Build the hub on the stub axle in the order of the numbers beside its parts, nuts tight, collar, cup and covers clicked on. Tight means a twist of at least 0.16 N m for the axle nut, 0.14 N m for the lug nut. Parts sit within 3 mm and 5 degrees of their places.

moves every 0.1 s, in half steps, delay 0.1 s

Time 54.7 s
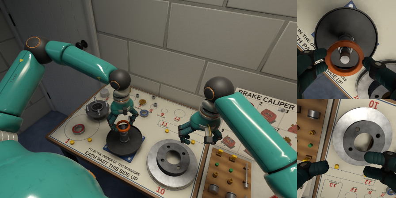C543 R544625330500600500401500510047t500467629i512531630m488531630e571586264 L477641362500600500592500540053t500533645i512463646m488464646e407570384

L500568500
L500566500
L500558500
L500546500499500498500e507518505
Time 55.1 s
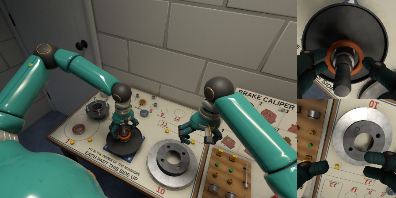C543 R544625330500600500401500510047t500467629i512531630m488531630e571586264 L477657362500600500592500540053t500533645i512463646m488464646e409577386

L499534498
L500524500
L500514500
hold
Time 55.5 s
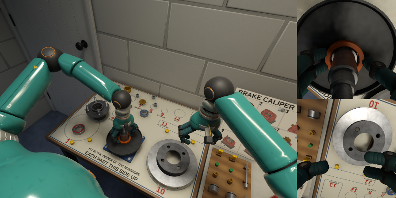C543 R544625330500600500401500510047t500467629i512531630m488531630e571586264 L477664362500600500592500540053t500533645i512463646m488464646e411580387

hold
L500500500500498500500t500487498i500511499m500510499
L500498500500496500500t500496500i500504500m500503500
Lt500501500i500499500m500499500
Lt500502500i500498500m500498500
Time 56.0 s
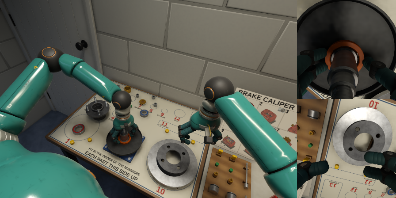C543 R544625330500600500401500510047t500467629i512531630m488531630e571586264 L477664362500600500591500541054t500534646i512463647m488464647e411581387

Lt500503500i500497500m500497500
L501494502t500504500i500496500m500496500
L498472501t500508500i500494500m500494500
L498444501i500497500m500496500
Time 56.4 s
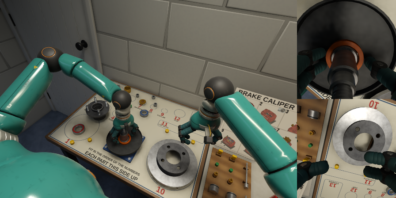C543 R544625330500600500401500510047t500467629i512531630m488531630e571587264 L477664362500600500591500541060t500537646i512460647m488461647e411580387

L496414500
L488396502t500503500
L461410511e443456491
L430442521e422470498
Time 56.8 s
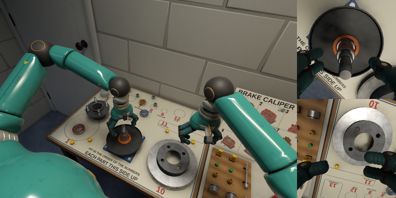C543 R544625330500600500401500510047t500467629i512531630m488531630e571586264 L476646363501600500591499542070t500543646i512457647m488457647e406573385

L408488528e409496507
L399528530e398518513
L396546530500502500500e394526508
L396548530e394528499
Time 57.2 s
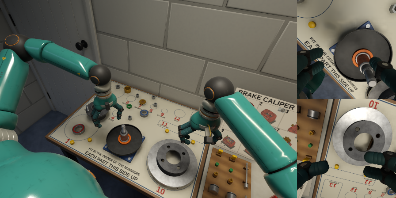C543 R544625330500600500401500510047t500467629i512531630m488531630e571586264 L460641367501600500591499542071t500545646i512457647m488457647e385571386

L396548530
L398548529
L398548529
L404544528
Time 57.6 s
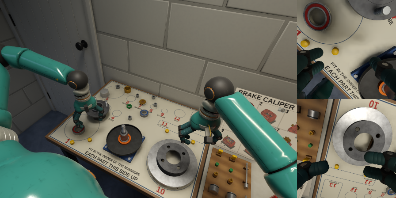C543 R544625330500600500401500510047t500467629i512531630m488531630e571586264 L437651374501600500591499541071t500545646i512457647m488457647e361578385

L422536523
L446526517498502501500
L473514509
L492504502501500502500
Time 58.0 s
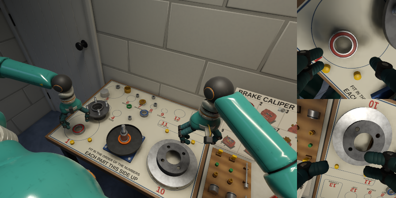C543 R544625330500600500401500510047t500467629i512531630m488531630e571586264 L416661380501600500592499540071t500545646i512457647m488457647e343585378

hold
hold
L502524504500514500500e510500506
L503550505500526500500
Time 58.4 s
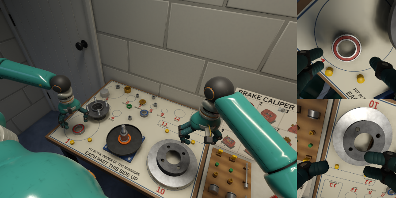C543 R544625330500600500401500510047t500467629i512531630m488531630e571586264 L415661380500600500592500540071t500545646i512457647m488457647e342585377

L501556502500520500500
L500546500t500496500i500504500m500504500
L500528500t500495500i500505500m500505500
L500512500i500505500
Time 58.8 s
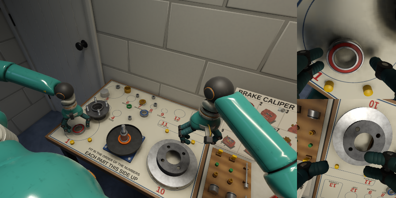C543 R544625330500600500401500510047t500467629i512531630m488531630e571587264 L415671381500600500596500528071t500545646i512457647m488457647e345588380

Lt500495500i500505500m500505500
Lt500495500i500505500m500505500
Lt500495500i500505500m500505500
Lt500500499i500501500m500501500
Lt500482496i500513498m500513498
